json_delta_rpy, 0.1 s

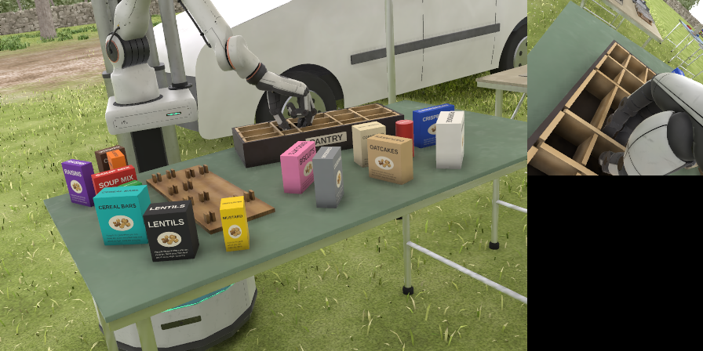R 468 436 64, 0 9 -100, 0 100 9, 14, tips 21 48 177, 34 84 178, 9 84 178, -14 58 93, -30 56 84. Base. Camera 1948 50 491, -92 17 -34, 23 97 -12

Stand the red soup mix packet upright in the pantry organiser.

{"arm": {"position": {"x": 0.1, "y": 0.2, "z": 3.9}, "little": {"little_x": -0.1, "little_y": -0.5, "little_z": 1.1}}}
